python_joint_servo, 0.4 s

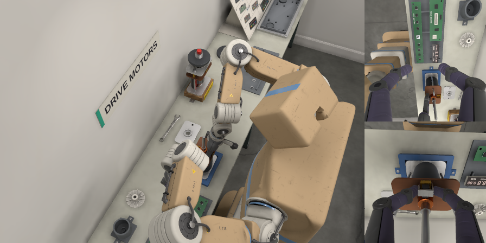R joints 113 -5 -109 116 -66 3 119, 300 -52 149, 15 0 -99, 1 100 0, 18, tips 0 -17 144, 0 18 144. L joints 144 31 -112 126 -69 40 4, 295 219 316, 0 0 -100, 100 1 0, 46, tips 0 31 146, 0 -31 146. Torso joints 487. Base. Camera 59 588 1388, 28 -49 -83, -89 -45 -4
right.servo_j([1.973, -0.082, -1.907, 2.023, -1.155, 0.052, 2.085])
right.gripper.move(0.018)
right.move_thumb(0.000, -0.017, 0.144)
right.move_index(0.000, 0.018, 0.144)
left.servo_j([2.512, 0.548, -1.951, 2.201, -1.208, 0.694, 0.073])
left.gripper.move(0.046)
left.move_thumb(0.000, 0.031, 0.146)
left.move_index(0.000, -0.031, 0.146)
torso.move(0.487)
base.move(0.000, 0.000, 0.000)

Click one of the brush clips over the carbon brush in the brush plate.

right.servo_j([1.983, -0.078, -1.894, 2.030, -1.163, 0.072, 2.087])
right.gripper.move(0.004)
right.move_thumb(0.000, 0.016, 0.124)
right.move_index(0.000, -0.030, 0.113)
left.servo_j([2.516, 0.549, -1.948, 2.204, -1.208, 0.698, 0.076])
